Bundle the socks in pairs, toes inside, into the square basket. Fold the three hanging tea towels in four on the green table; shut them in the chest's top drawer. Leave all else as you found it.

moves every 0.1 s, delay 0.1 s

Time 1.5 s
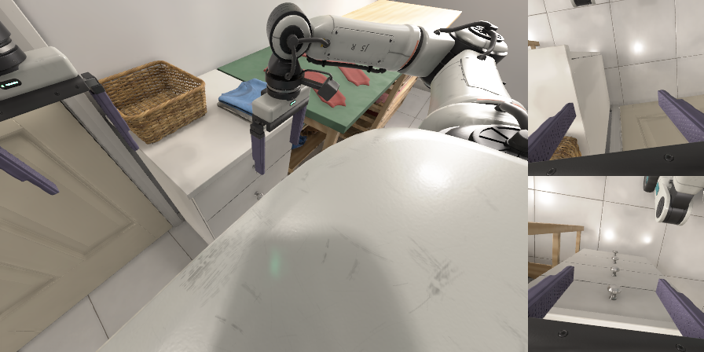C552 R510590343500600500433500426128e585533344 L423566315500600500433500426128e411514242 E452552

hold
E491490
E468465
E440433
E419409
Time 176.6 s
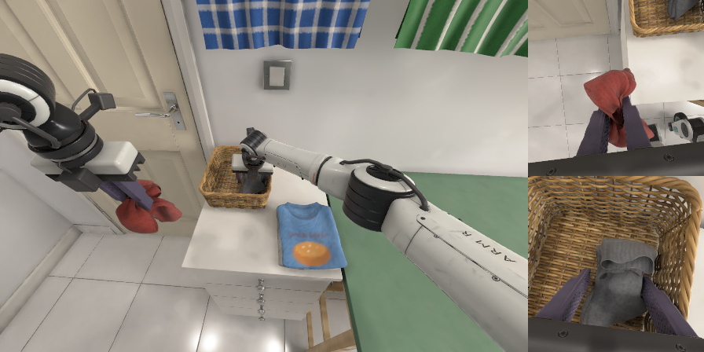C545 R489633384491591540600509501079e544556302 L433585320501598518600500498019e372534267 E500545

R501484494
R501481493
R501482492499500500500
R500482492
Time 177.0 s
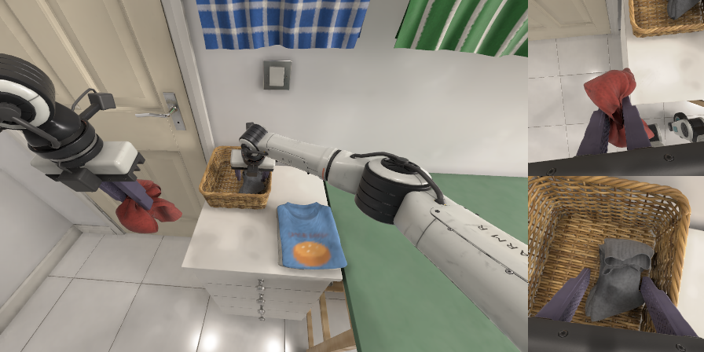C545 R489625381491591540600509501079e550553304 L433585320501598518600500498019e372534267 E500545

R501481492
R501473492
R502464492
R502461492
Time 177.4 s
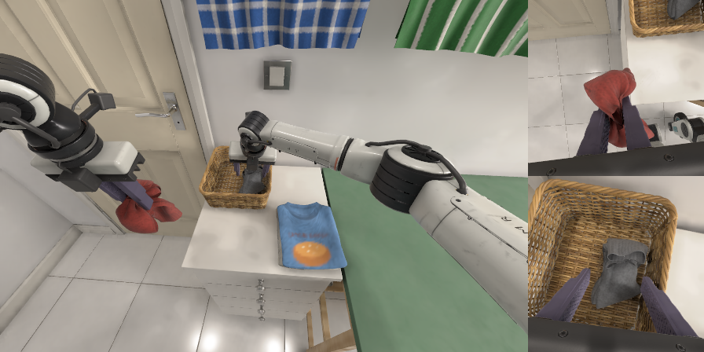C545 R490613377491591540600510501079e556547305 L433585320501598518600500498019e372534267 E500545

R502464492
R501479495
R500494498
R500500500
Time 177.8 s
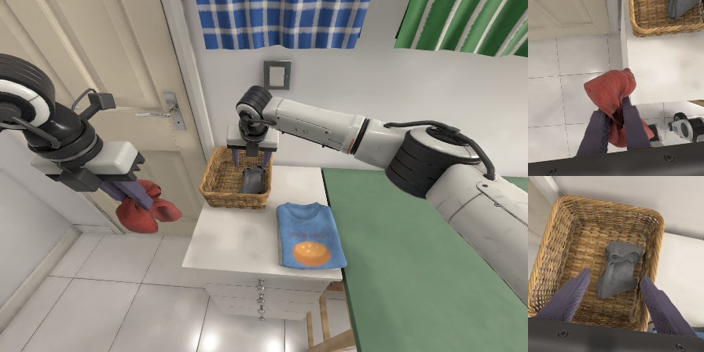C545 R490603375491591540600509501079e559543306 L433585320501598518600500498019e372534267 E500545

hold
R500501502500500500485
R501506509503500500500
R501512517505500499470
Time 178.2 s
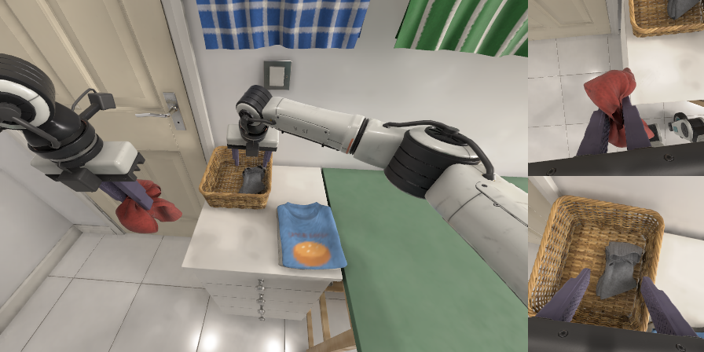C545 R491604377491591541600509501071e558543306 L433585320501598518600500498019e372534267 E500545

R501514521506499499500
R501513522506499499485
R502513522506500499500
R501513521507499499485
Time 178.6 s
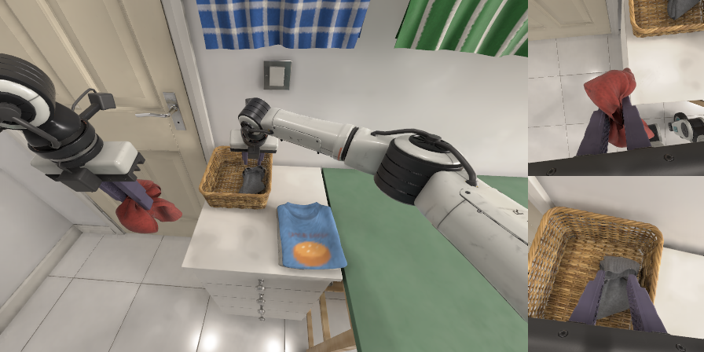C545 R491610386492587548600507503035e554546305 L433585320501598518600500498019e372534267 E500545

R501513521507499500500
R501514520506500500500
R501520512
R500524503
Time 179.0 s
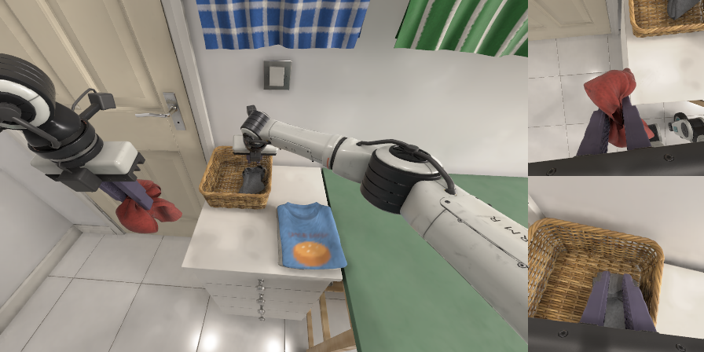C545 R492618394493583555600506504020e549550304 L433585320501598518600500498019e372534267 E500545

R500521498501500500500
R499516495
R499513494
R500513494
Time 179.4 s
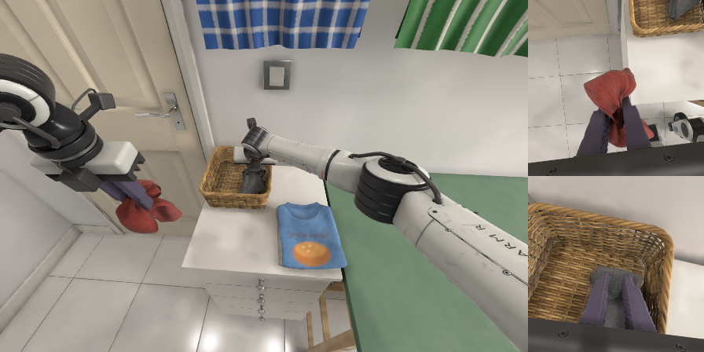C545 R492625392493583555600506504020e549555303 L433585320501598518600500498019e372534267 E500545

R500511494
R500509494
R500508495
R500507496
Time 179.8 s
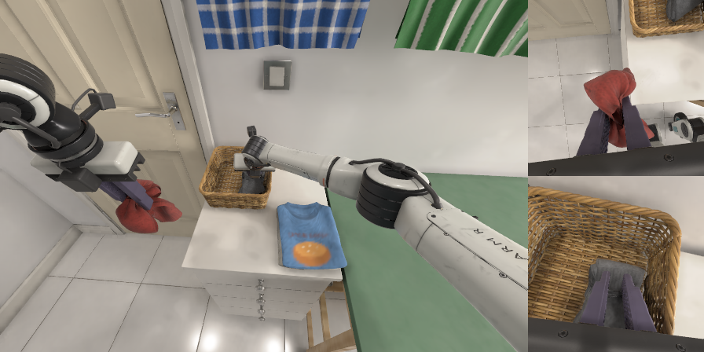C545 R491630390493583556600506504020e550557303 L433585320501598518600500498019e372534267 E500545

R500505497
R500501497
R500493494
R500484491
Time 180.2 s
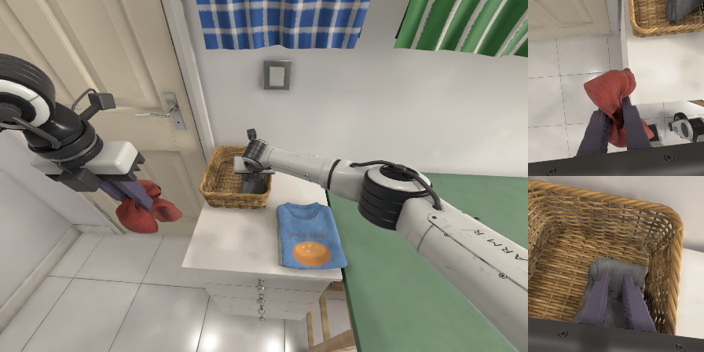C545 R491629388493583556600506504020e552557303 L433585320501598518600500498019e372534267 E500545

R501479489
R501478488499500500519
R501474487497500500500
R501472484495501499538
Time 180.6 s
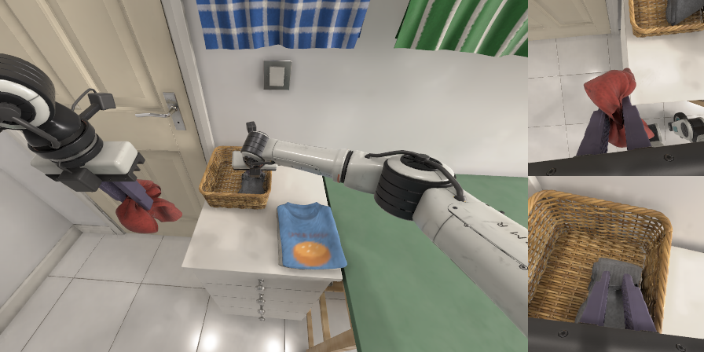C545 R492619383492584554600507504020e558552305 L433585320501598518600500498019e372534267 E500545

R502470482494501499500
R502470482493501500540
R502470482493502500540
R501472483494502500521
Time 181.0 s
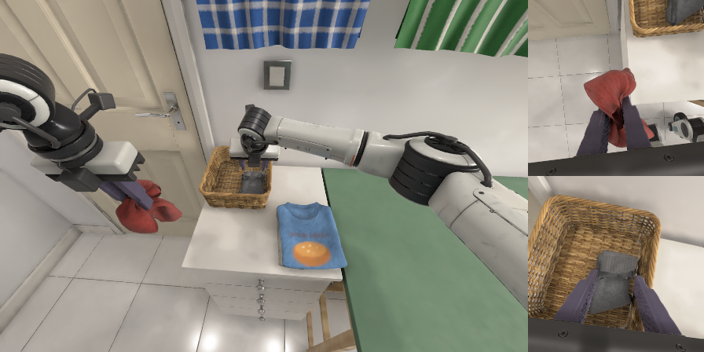C545 R492606375494588547600506501075e562544306 L433585320501598518600500498019e372534267 E500545

R501483490496501500500
hold
R500500500
hold
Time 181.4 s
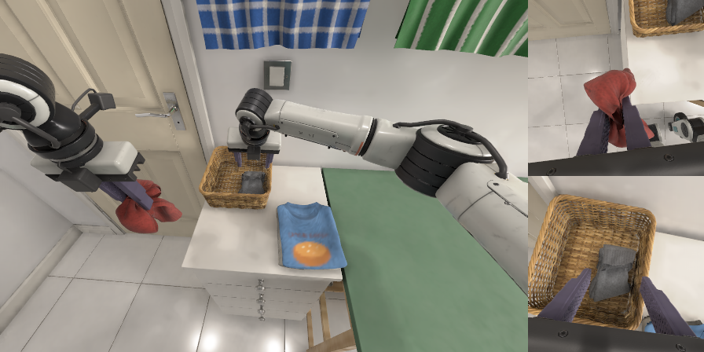C545 R493601372494590544600506500077e562542306 L433585320501598518600500498019e372534267 E500545

hold
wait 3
R505497496500498499500 L504502500499504501500
R511493492500496498497 L508504501499507502500
R515491489 L511506502499509502500
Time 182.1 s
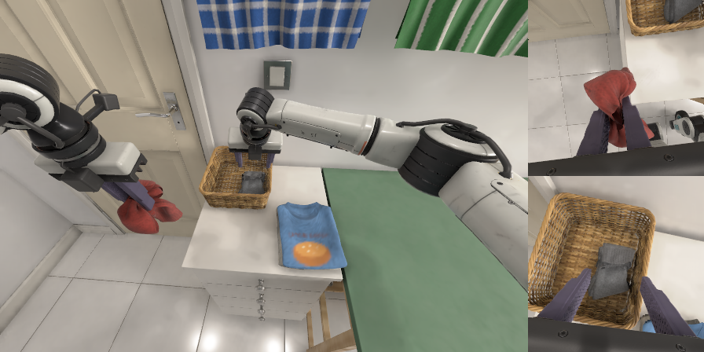C545 R495600370494590544600505503077e566541306 L435586320500599517600501493019e373535269 E500545

R517491488500500499500 L512506502499510502500
R518490487 L513507501499511502500
R519489486500500499500 L514507501499513502500
R521489485 L515508502499514501500
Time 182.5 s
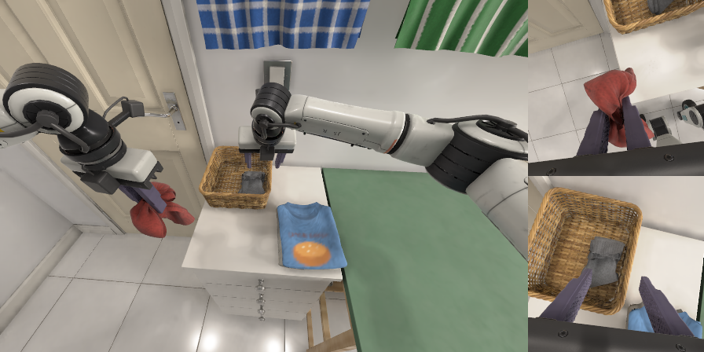C545 R503595364495589544600504503074e575539305 L441589321500599515597504476019e376536275 E500545

R523489484500501499496 L516508502498514501500
R524489483501501499500 L517509502498515502500
R524489482 L518509503499515502500
R524489482 L519509502499516502500
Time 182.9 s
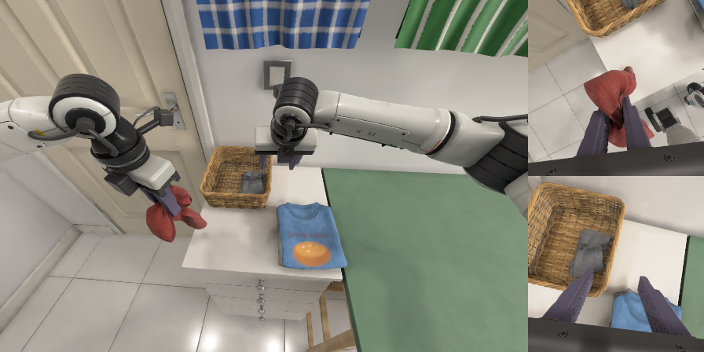C545 R513590357496589546600503503070e587537302 L449593322500599512589505454019e381537281 E500545

R525489481500501499495 L518509502499517502500
R526489481e526492489 L519510503498517502500
R527490481e526492487 L519510502498517501500
R527491480500501499500e525494486 L519510502499517501500
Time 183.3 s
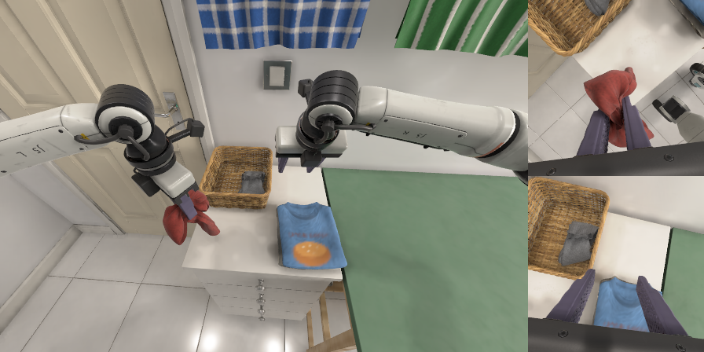C545 R525585348497589546600503502065e599534296 L457597323500600509573506432019e388539288 E500545

R526491480501501499496 L520510503499517501500
R527491480 L520510503498517501500
R527492481 L520510503498517501500
R526493481500501499500 L519510502499517501500
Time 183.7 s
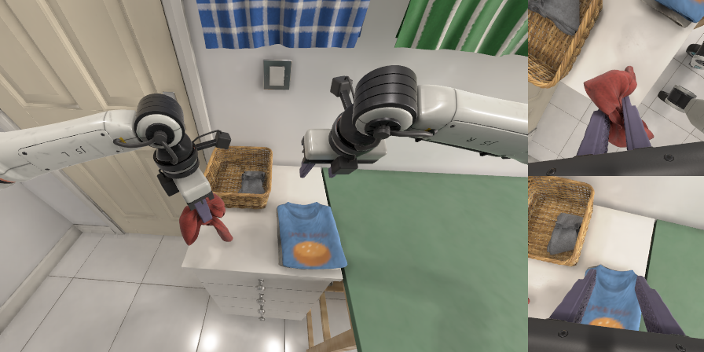C545 R537581339498588548600502501061e610533288 L466602324500600506553505415018e395541293 E500545

R525493481500501499496 L519509502499517501500
R525494482 L518509502498516501500
R525495482500500499500 L518509502498516501500
R524496483 L517509502499515500500
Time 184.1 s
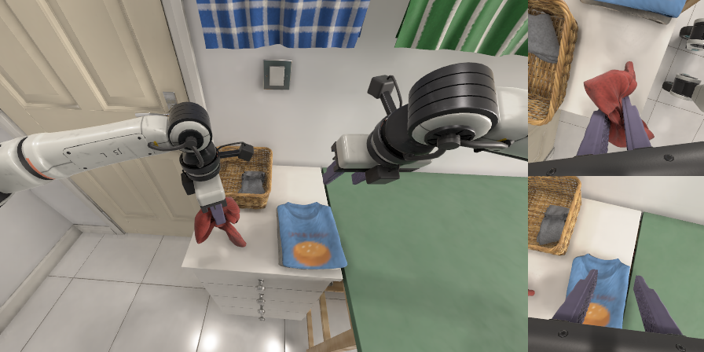C545 R548578331499587549600501501057e620532278 L474606325500600503529503405018e403543298 E500545

R522496484500501500497 L516508502499514500500
R520497485500501500500 L515508502499514500500
R520498485 L515507502499513500500
R519498486500501499500 L514507502499512500500
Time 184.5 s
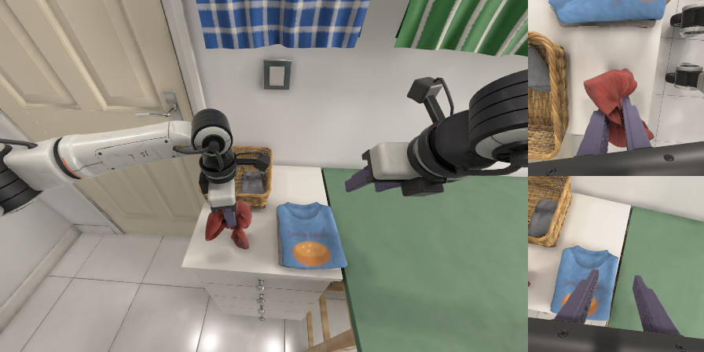C545 R557576323499587549600501500054e628532267 L481609325500600502509502400018e410545301 E500545

R517498488501501499500 L513506502499511500500
R515499489 L510506502499510500500
R512499491500500500497 L509505501500508500500
R507499495 L506502500500504500500
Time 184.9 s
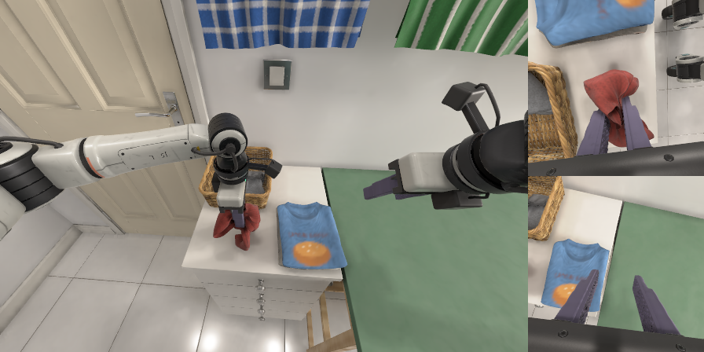C545 R564576319500587550600500499054e632532258 L486612326500600500493500400018e415546303 E500545

hold
L499500501
hold
L500500500
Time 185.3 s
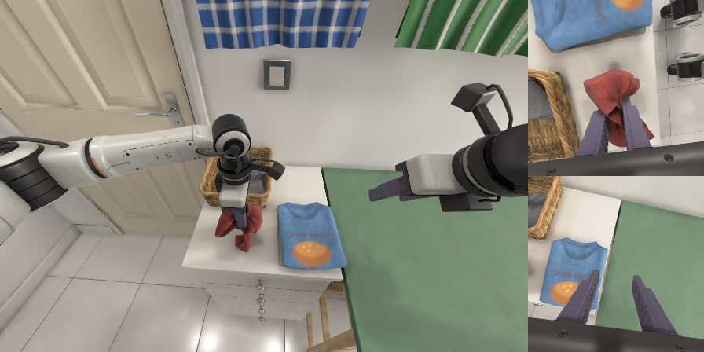C545 R564576318500587550600500499051e633532257 L486612326500600500493500400018e415546303 E500545

hold
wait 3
L510500500500501500500
L519500501
L523500501
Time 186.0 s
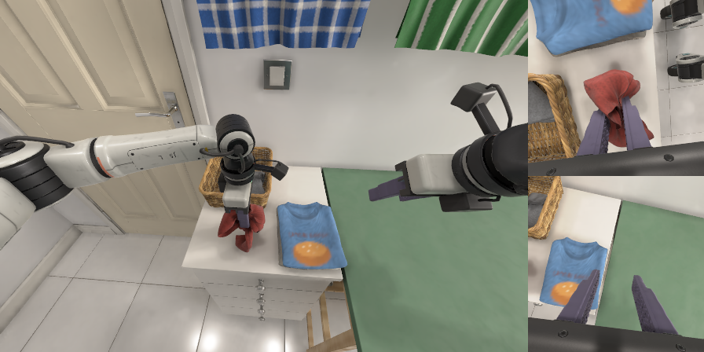C545 R564576318500587550600500499051e633532257 L491612326500600500492500400018e419546304 E500545

L521501501
L511508501
L500515500
L494516500
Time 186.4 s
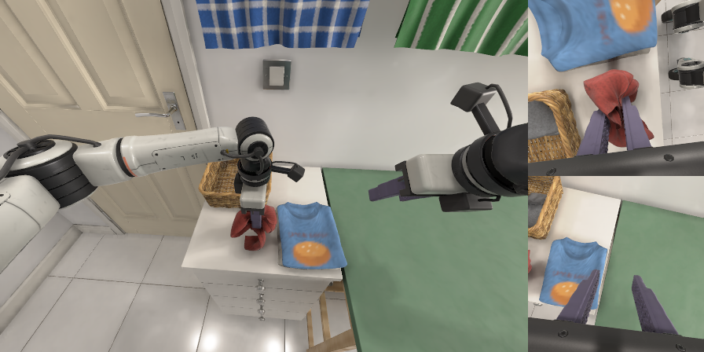C545 R564576318500587550600500499051e632532257 L496616326500600500492500400018e424548305 E500545

L492512501
L491511501
L490511501
L488511501
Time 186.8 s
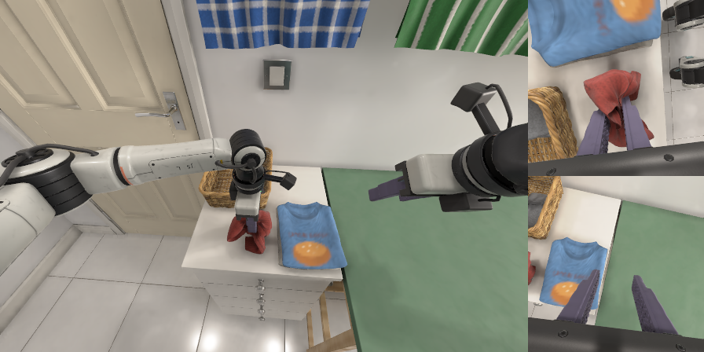C545 R564576318500587550600500499051e633532257 L492621327500600500492500400018e420550304 E500545

L486511501
L485511501
L485511501
L483510501
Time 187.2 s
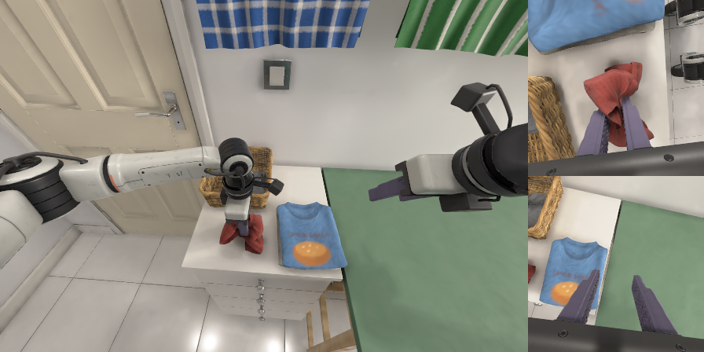C545 R564576318500587550600500499051e633532257 L485626328500600500492500400018e415552301 E500545

L482509501
L482509501
L481509501
L481508502e486498494
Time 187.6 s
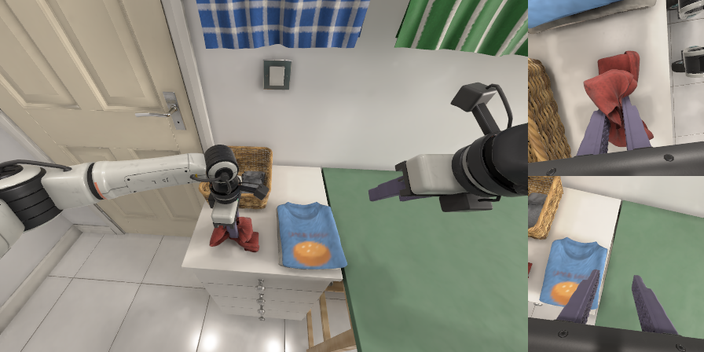C545 R564576318500587550600500499051e633532257 L477630328500600500492500400018e408553299 E500545

L480507502
L479506502
L481506501
L488506500
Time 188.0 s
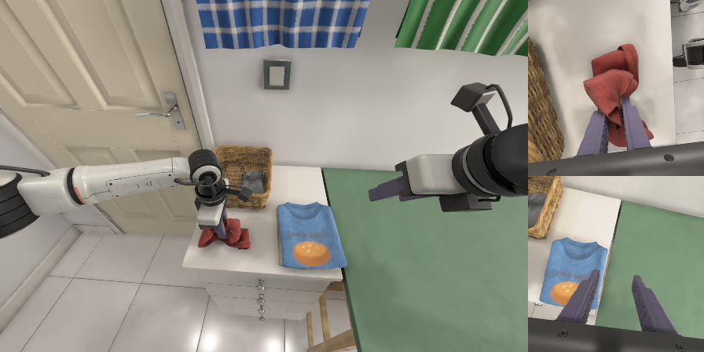C545 R564576318500587550600500499051e633532257 L468633329500600500492500400018e402553295 E500545

L494506500
L496507501
L497506501
L499504500
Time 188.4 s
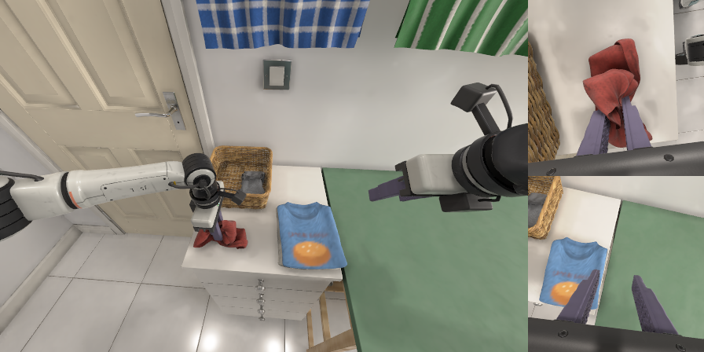C545 R564576318500587550600500499051e633532257 L466636329500600500492500400018e401554294 E500545

hold
hold
L500501500500500500515
hold
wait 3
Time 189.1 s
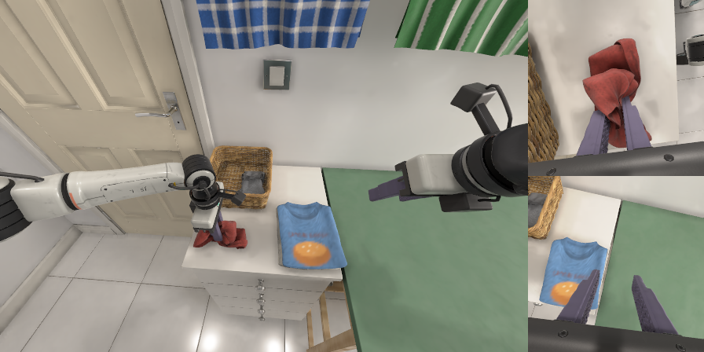C545 R564576318500587550600500499051e633532257 L466636329500600500492500400033e401554294 E500545

L500500500
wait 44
L500500500500500500516
hold
hold
hold
